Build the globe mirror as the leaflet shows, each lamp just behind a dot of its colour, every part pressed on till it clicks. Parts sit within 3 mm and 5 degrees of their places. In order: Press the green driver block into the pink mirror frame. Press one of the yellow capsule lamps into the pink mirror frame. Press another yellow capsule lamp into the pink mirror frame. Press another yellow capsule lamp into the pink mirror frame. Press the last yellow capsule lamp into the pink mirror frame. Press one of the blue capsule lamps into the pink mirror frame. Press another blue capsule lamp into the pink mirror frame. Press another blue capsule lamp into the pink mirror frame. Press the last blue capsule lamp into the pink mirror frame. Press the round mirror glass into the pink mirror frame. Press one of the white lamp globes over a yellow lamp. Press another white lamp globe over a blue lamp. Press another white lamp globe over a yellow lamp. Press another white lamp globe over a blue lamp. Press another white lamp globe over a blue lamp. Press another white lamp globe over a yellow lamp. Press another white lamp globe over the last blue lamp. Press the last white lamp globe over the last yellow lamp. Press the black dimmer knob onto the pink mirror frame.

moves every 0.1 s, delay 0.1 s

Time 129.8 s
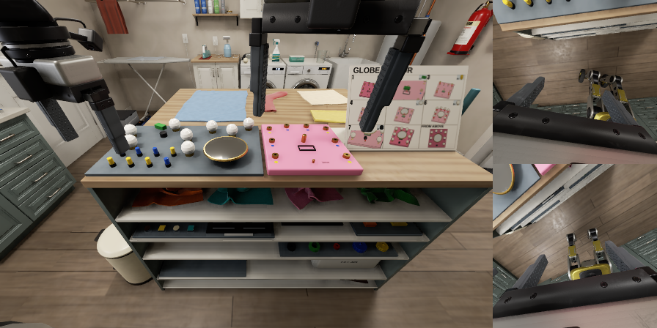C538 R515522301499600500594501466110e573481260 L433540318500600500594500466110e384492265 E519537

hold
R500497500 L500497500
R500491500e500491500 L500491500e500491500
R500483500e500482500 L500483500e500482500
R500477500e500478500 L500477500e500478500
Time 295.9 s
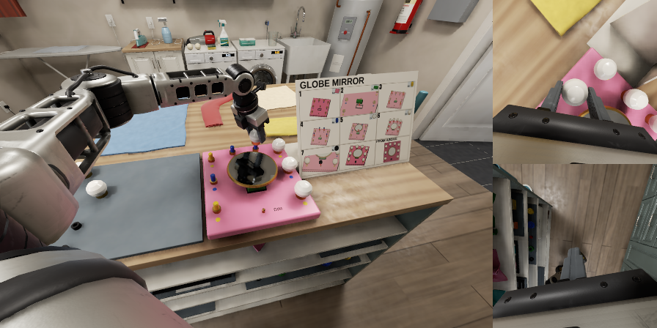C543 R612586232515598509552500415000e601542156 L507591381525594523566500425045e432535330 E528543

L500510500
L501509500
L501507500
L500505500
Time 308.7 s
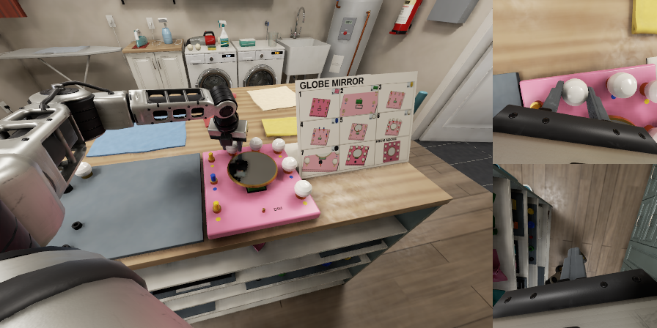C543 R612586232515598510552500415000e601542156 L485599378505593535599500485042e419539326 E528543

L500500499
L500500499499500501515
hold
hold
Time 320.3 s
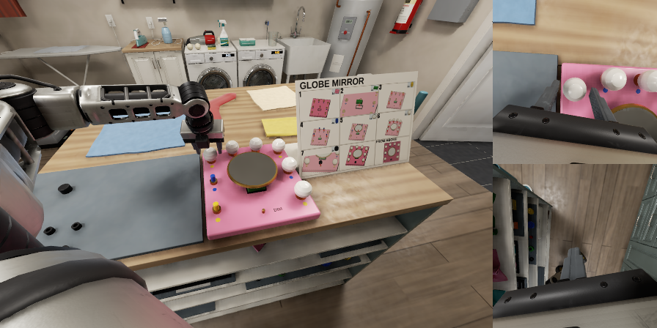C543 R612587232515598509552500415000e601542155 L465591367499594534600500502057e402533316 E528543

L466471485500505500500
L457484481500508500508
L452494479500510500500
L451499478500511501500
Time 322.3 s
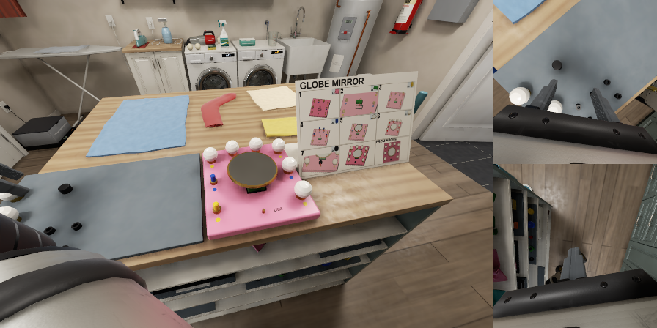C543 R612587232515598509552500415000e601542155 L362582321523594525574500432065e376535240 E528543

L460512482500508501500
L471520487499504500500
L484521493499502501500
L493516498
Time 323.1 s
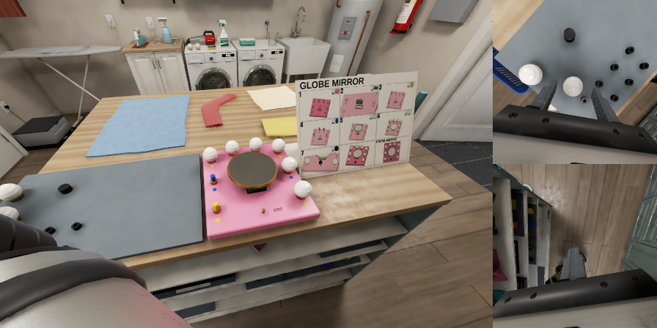C543 R612587232515598509552500415000e601542155 L346591314525594523566500425065e375537244 E528543

hold
L501509501
L501519502
L500524502
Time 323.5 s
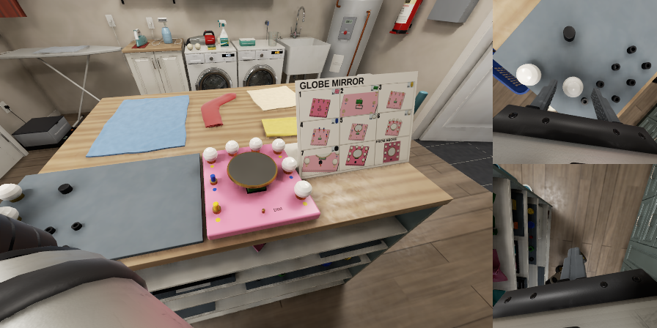C543 R612587232515598509552500415000e601542155 L346596314526594523566500425065e375539245 E528543

L500523501
L500517500
L500511499
hold
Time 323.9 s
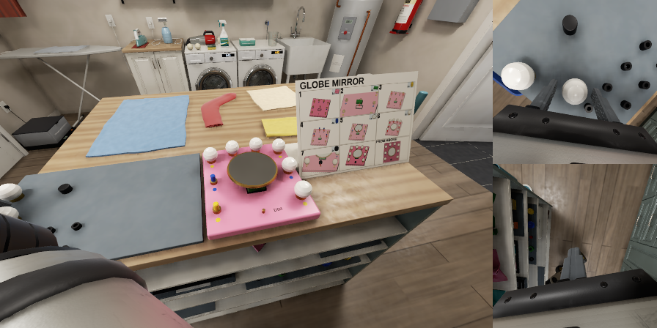C543 R612587232515598509552500415000e601542155 L346603314526594522566500425065e376542245 E528543

L499502500
L500501500500500500460
L500500500500500500460
L500500500500500500460
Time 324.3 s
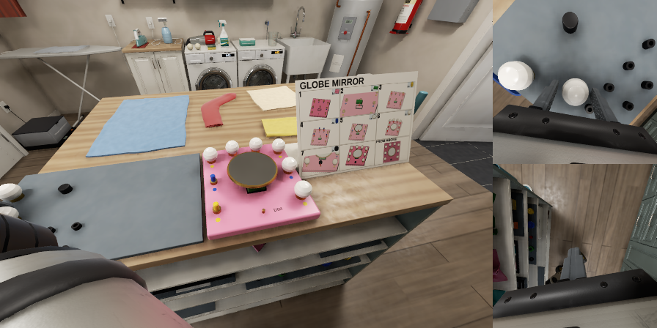C543 R612587232515598509552500415000e601542155 L346604314525594523566500425045e376543246 E528543

L500500500500500500490
L500500500500500500490
L500499500500500500490
hold
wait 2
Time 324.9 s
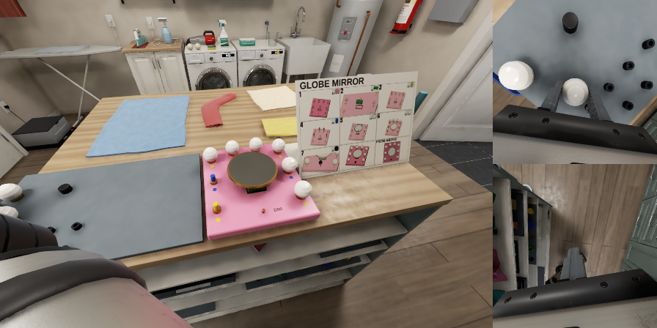C543 R612587232515598509552500415000e601542155 L346604314525594523566500425045e376542246 E528543

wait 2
L505493502
L513487504
L527487508
L541491512
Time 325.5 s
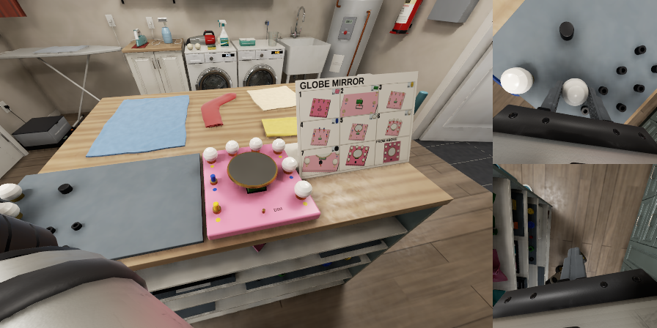C543 R612587232515598509552500415000e601542155 L352600316525594523566500425045e376541243 E528543

L548494515
L550495516e501501496
L550495515e500501500
L550495515e499500504
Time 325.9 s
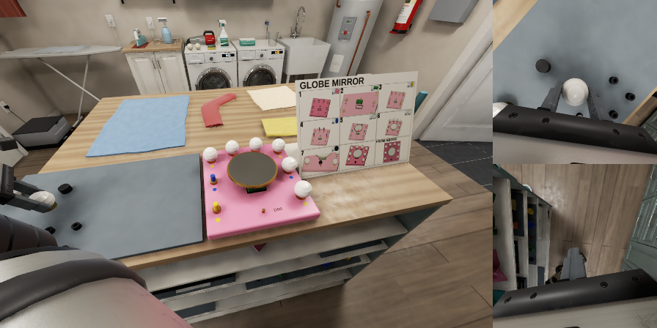C543 R612586232515598509552500415000e601542155 L374597323525594522566500425045e376540240 E528543

L551495516
L551495515
L551495514
L550495514e497500521
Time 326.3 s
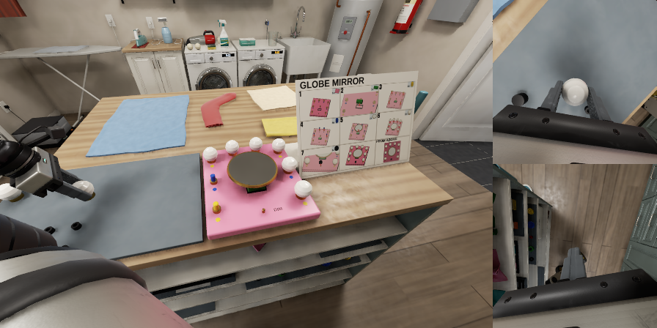C543 R612586232515598509552500415000e601542155 L394595328525594522566500425045e376539243 E528543

L550495514
L551495514
L551496513
L551495512e500497537
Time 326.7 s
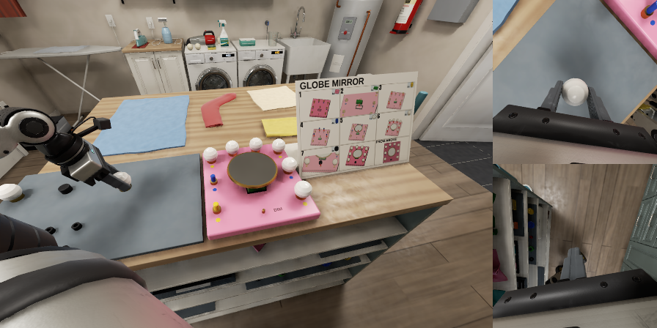C543 R612587232515598509552500415000e601542155 L417593335525594522566500425045e374538254 E528543

L551495512e502498540
L551495512e505495544
L552495510e509493547
L552495509
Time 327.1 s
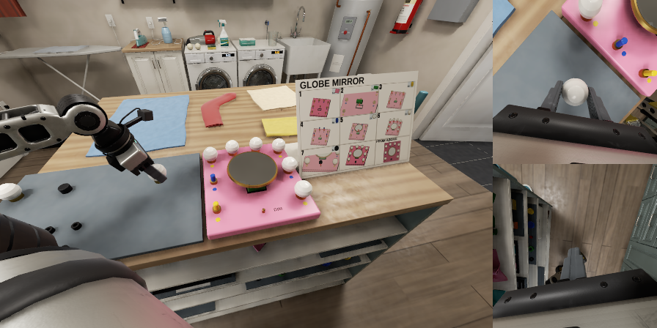C543 R612586232515598509552500415000e601542155 L440591340525594522566500425045e375535273 E528543

L552495508
L551495506
L545496504
L538498503
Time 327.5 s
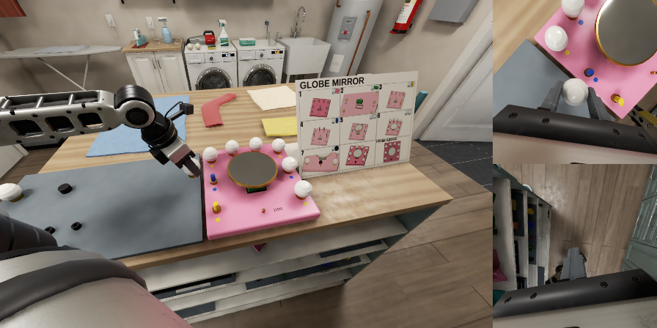C543 R612586232515598509552500415000e601542155 L463589342525594522566500425045e384531295 E528543

L527501502
L516503502
L507502501
hold
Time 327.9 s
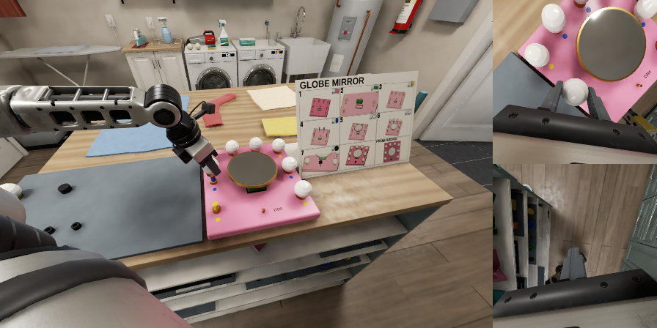C543 R612586232515598509552500415000e601542155 L473590343526594522566500425045e392529307 E528543

hold
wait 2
L499505500
L499511500
L500512500
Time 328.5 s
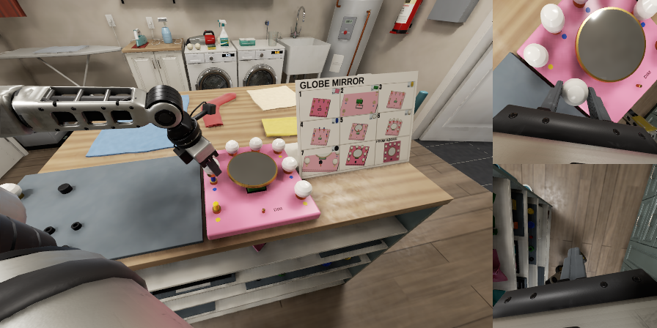C543 R612586232515598509552500415000e601542156 L473590343526594522566500425045e392530307 E528543

L500511500
L500510500
L500507500
L500505500
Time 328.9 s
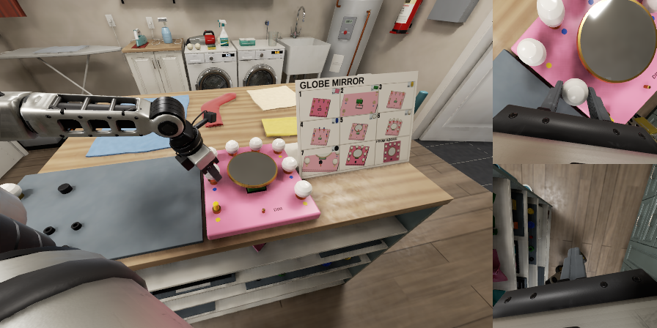C543 R612586232515598509552500415000e601542155 L473595343526594522566500425045e392530307 E528543

L500503500
L500502500
L500502500
hold
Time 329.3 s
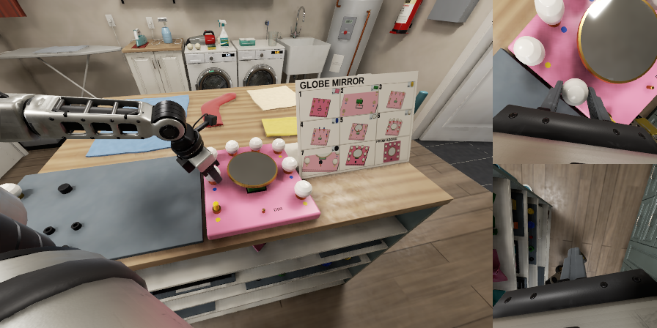C543 R612586232515598509552500415000e601542155 L473597343526594522566500425045e393531307 E528543

hold
L500500500
hold
L500501500
L500504500
L500508500
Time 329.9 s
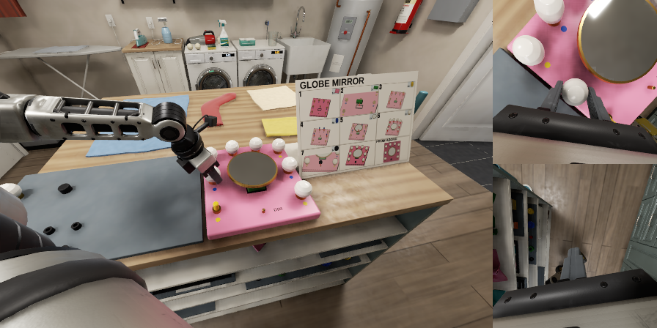C543 R612586232515598509552500415000e601542155 L473598343526594522566500425045e393531307 E528543

L500509500
L500509500
L499512500
L499513499
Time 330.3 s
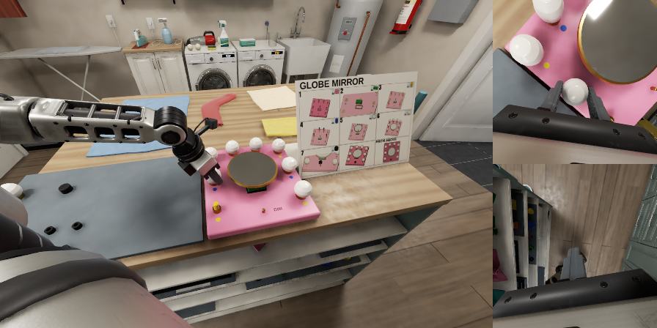C543 R612586232515598510552500415000e601542156 L473600344526594524566501425045e393531308 E528543

L499513499
hold
hold
hold
L499506499
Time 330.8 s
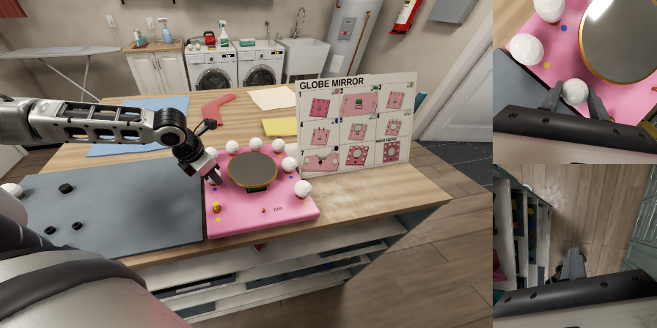C543 R612587232515598510552500415000e601542156 L473600344526593524566501425045e393531308 E528543

L499501499
L500499499
L500499499499500500512
hold
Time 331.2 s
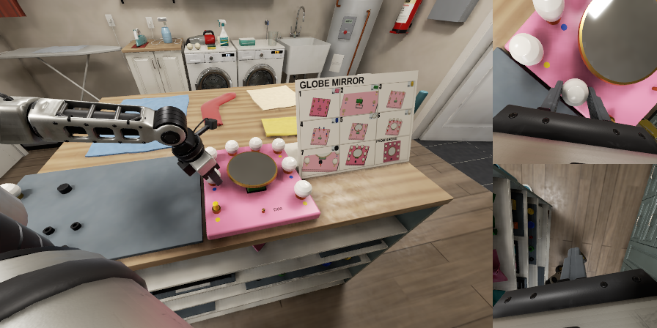C543 R612586232515598509552500415000e601542155 L473600343525594523566501425045e393531308 E528543

hold
hold
L500498501
L499490500
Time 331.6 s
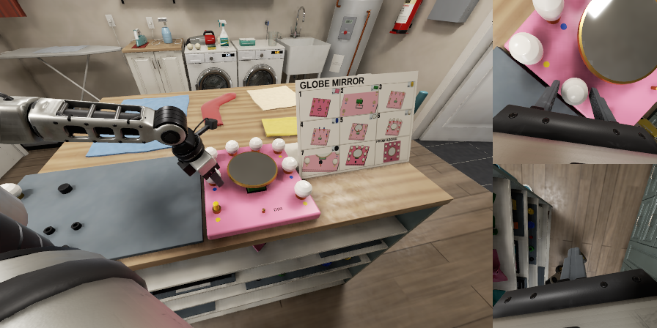C543 R612586232515598509552500415000e601542155 L473600343525594523566500425057e393531308 E528543

L497480500
L487471499500499500500
L475467498500497500500
L461477497500492500500
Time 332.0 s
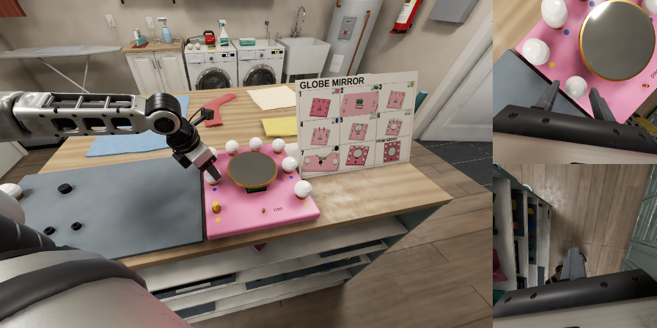C543 R612586232515598509552500415000e601542155 L469589343525594523567500426057e387530301 E528543

L452489497500487500508
L448497497499484500500e479511455
L448500497499482500500e483515455
L448500497500482501500e486512456
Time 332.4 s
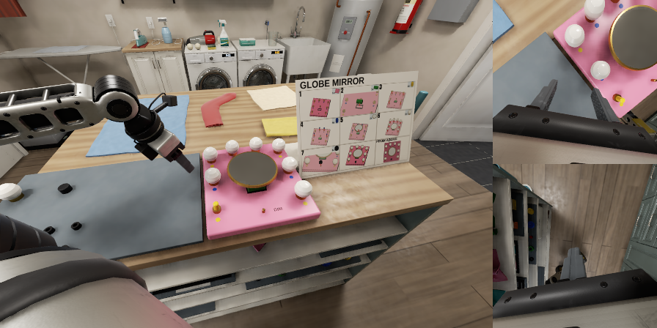C543 R612586232515598509552500415000e601542156 L451584342521594527579500439065e380532286 E528543

L448501497500482501500e491508460
L448502496500482501500e494507462
L448500497500482500500e496508463
L447500497500482500500
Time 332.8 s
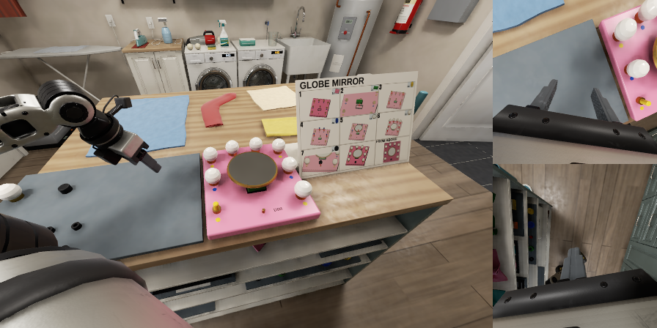C543 R612586232515598509552500415000e601542155 L428585341513594532593500463065e375537268 E528543

L448500497500482501500
L448500496500482501500e501503476
L448500496500482500500e502505479
L448500496500482500500e502503483
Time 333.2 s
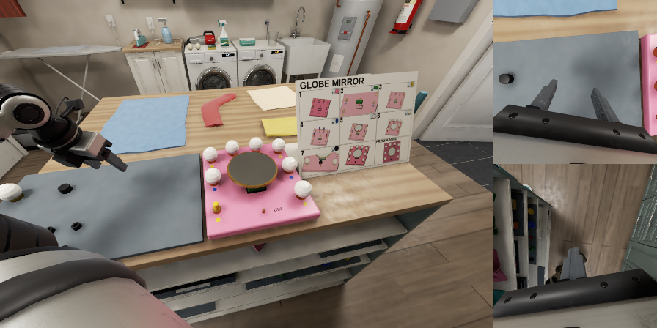C543 R612586232515598509552500415000e601542155 L404585339504594534599500490065e374540254 E528543

L448500496500482501500e502502488
L448500496500482501500
L448500496500482500500
L448500495500482500500
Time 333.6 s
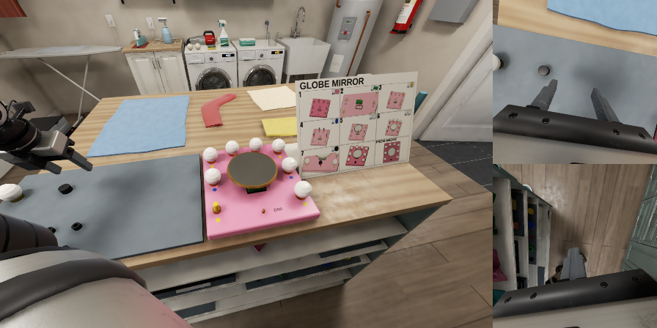C543 R612587232515598509552500415000e601542155 L381585338494594534598500518065e375541248 E528543

L448500496500482501500e500501500
L448500496500482501500e499501505
L448500496500482500500e499499506
L448500495500482501500e499498508
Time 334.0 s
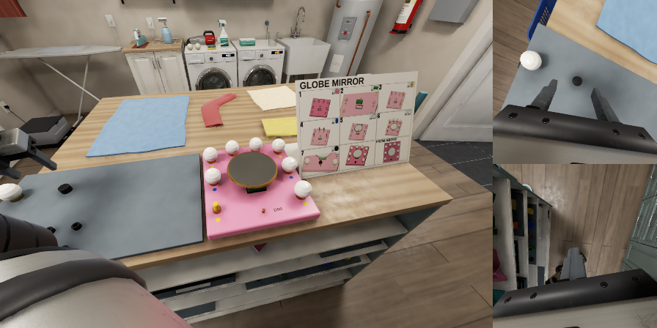C543 R612586232515598509552500415000e601542155 L357584336485594530590500544065e375540248 E528543

L449502495500484501500e499499511
L456507496500488501500
L465513498500493501500
L479515499500497500500
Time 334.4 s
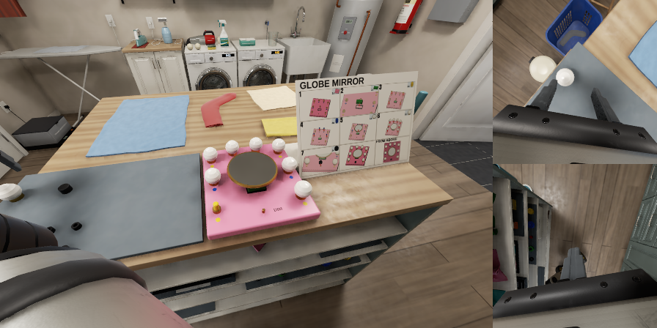C543 R612586232515598509552500415000e601542155 L333587334478594526576500565065e374540254 E528543

L492513500
L498508501
hold
hold
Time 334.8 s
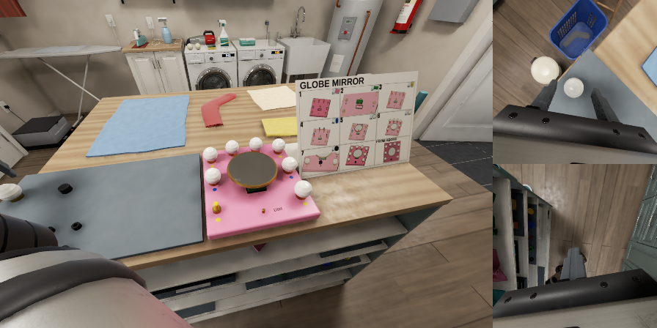C543 R612586232515598509552500415000e601542155 L329592334478594525575500566065e375541256 E528543

hold
L501509500
L501519500
L501524500
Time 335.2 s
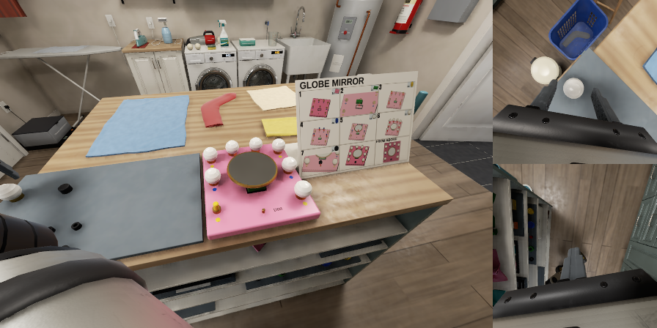C543 R612586232515598509552500415000e601542155 L330594334478594525575500566065e375541256 E528543

L501523500
L500517500
L500510500
L500505500
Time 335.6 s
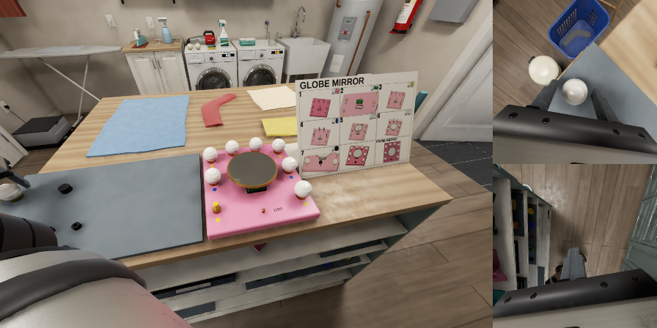C543 R612586232515598509552500415000e601542155 L330603334478594525575500566065e375544256 E528543

L500502500
hold
hold
L500500500500500500460
L500500500500500500460
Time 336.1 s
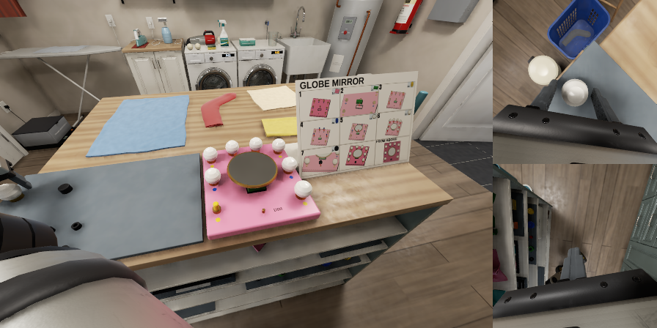C543 R612586232515598509552500415000e601542155 L330604334478594525575500566065e375544256 E528543

L500500500500500500460
L500500500500500500490
L500500500500500500490
L500500500500500500490
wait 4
L504491500
L510483500
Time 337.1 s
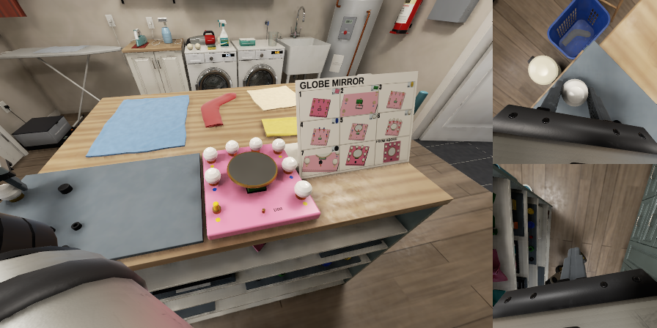C543 R612586232515598509552500415000e601542155 L330604334478594525575500566045e375544256 E528543

L524481502
L538484504e501499487
L547490505
L551495506500500500500
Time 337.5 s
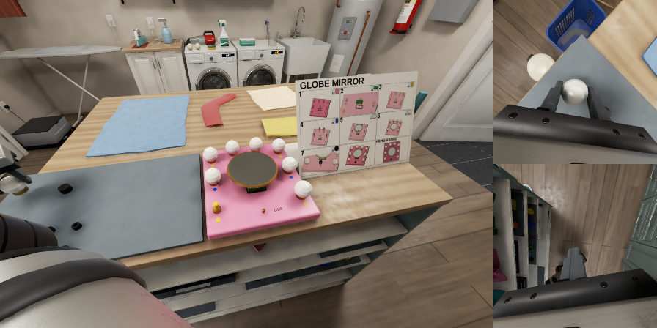C543 R612586232515598509552500415000e601542155 L340596335477594526575500566045e375542252 E528543

L552497506
L552498505e500501501
L552498505e500503506
L552497505
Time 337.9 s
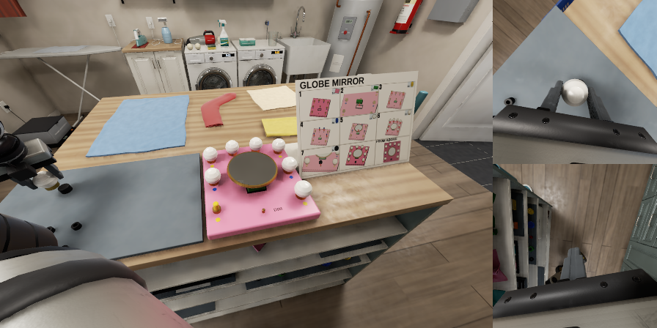C543 R612586232515598509552500415000e601542156 L366594337477594526575500566045e375542251 E528543

L552497504
L552497503
L553497503e499498522
L552497502e500498526
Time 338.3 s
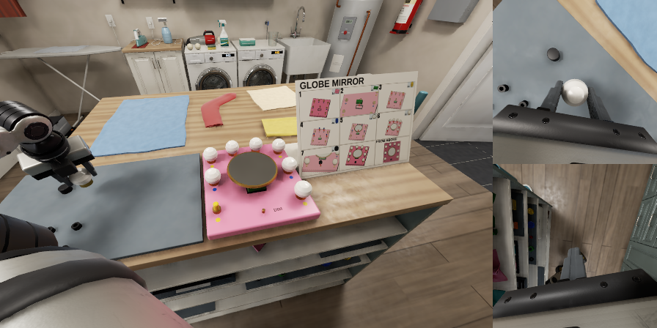C543 R612587232515598509552500415000e601542155 L386593338477594526575500566045e374540256 E528543

L552497501e501498529
L552498500
L552498499
L552497497
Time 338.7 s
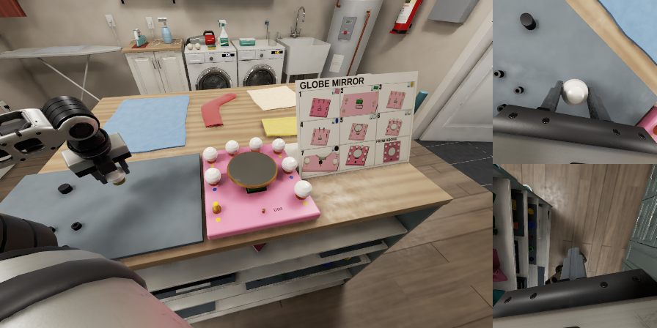C543 R612586232515598509552500415000e601542156 L410592339477594526575500566045e375539270 E528543

L552497495
L552497494
L552497492
L551497489
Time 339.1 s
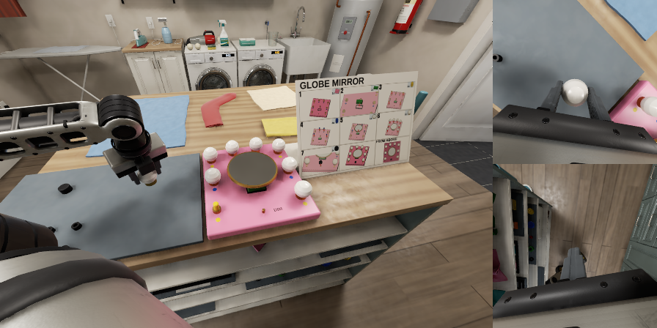C543 R612586232515598509552500415000e601542155 L433591336477594526575500566045e381533290 E528543

L550498486
L549498483e540484545
L548497480e546483542
L545497478e547486536
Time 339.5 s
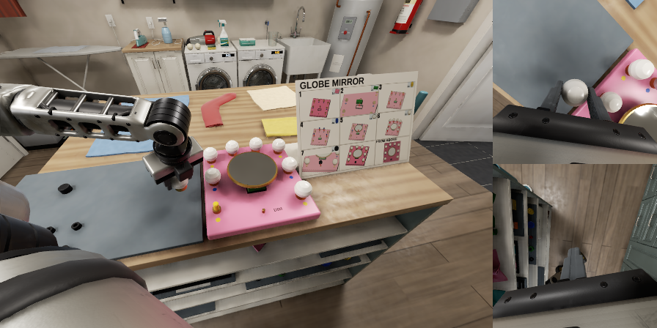C543 R612586232515598509552500415000e601542155 L455590330477594526575500566045e397527312 E528543

L540498479e547491529
L533499483e540495522
L523502488e530497514
L514505492
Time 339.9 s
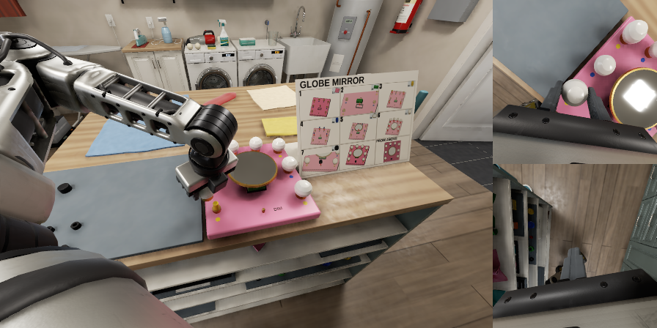C543 R612586232515598509552500415000e601542156 L473588321477594526575500566045e418522325 E528543

L507503496
hold
hold
hold
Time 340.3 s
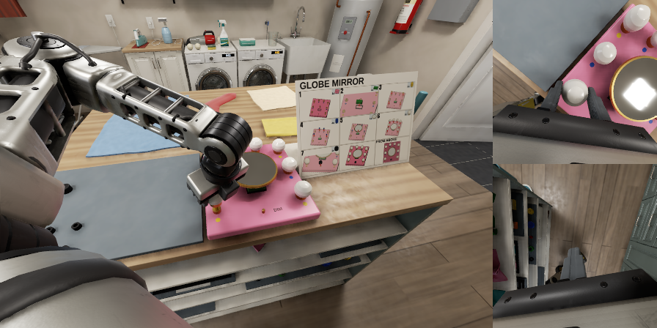C543 R612587232515598509552500415000e601542155 L477590319477594525575500566045e423522327 E528543

hold
L499506501
L499511501
L499512501
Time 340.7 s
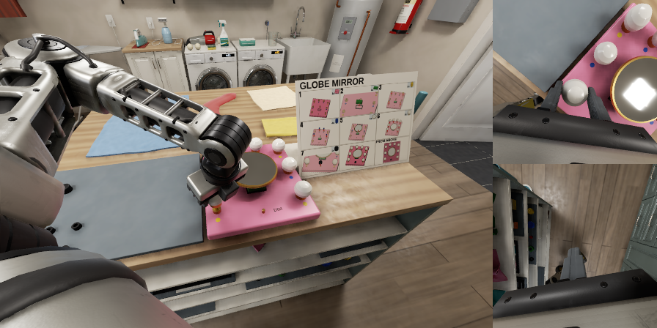C543 R612587232515598509552500415000e601542155 L477592319477594525575500566045e423523327 E528543

L500510501
L500509500
L500507500
L500505500
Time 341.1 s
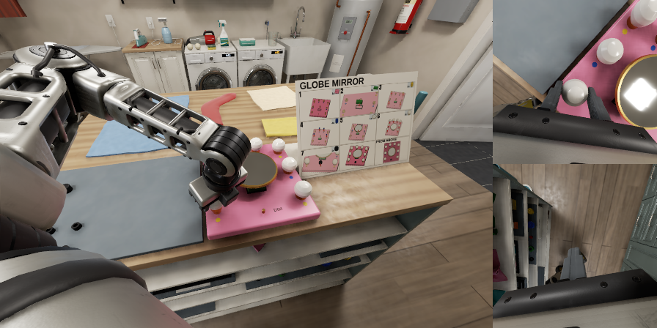C543 R612587232515598509552500415000e601542155 L477596319477594525575500566045e423525328 E528543

L500503500
L500502500
L500502500
L500502500
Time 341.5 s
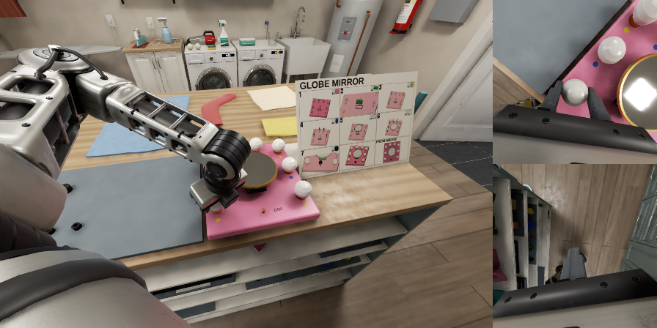C543 R612587232515598509552500415000e601542155 L477597319477594525575500566045e424526328 E528543

hold
hold
hold
L500504500
L500508500
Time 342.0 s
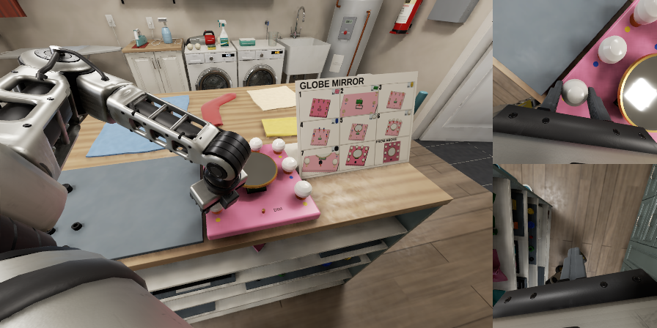C543 R612587232515598509552500415000e601542155 L477598319477594525575500566045e424526328 E528543

L500509500
L500509500
L500512500
L500513500
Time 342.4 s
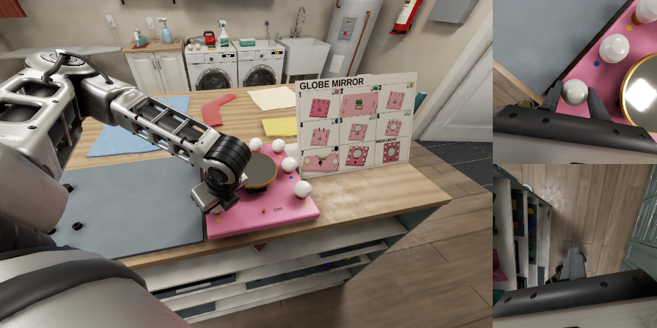C543 R612587232515598510552500415000e601542156 L477600320477594526575500566045e425528329 E528543

hold
hold
hold
L500504500
